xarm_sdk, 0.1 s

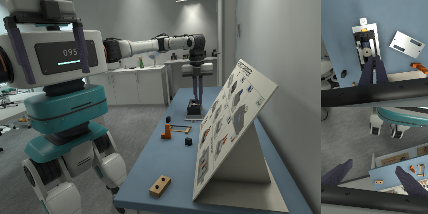R 300 -115 302, 0 0 -100, 0 100 0, 128. L 395 424 78, 0 0 -100, 91 42 0, 8. Base. Camera 811 -336 351, -62 72 -32, 78 62 -10
right.set_servo_cartesian([300.0, -114.5, 301.6, 180.0, 0.0, -180.0])
right.set_gripper_position(850)
left.set_servo_cartesian([394.6, 423.8, 78.0, 179.9, 0.2, 115.0])
left.set_gripper_position(53)
base.move(0.0, 0.0, 0.0)

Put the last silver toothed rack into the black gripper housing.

left.set_servo_cartesian([396.4, 424.6, 78.0, 179.9, -0.3, 115.0])
left.set_gripper_position(0)
base.move(-0.1, 0.0, 0.0)
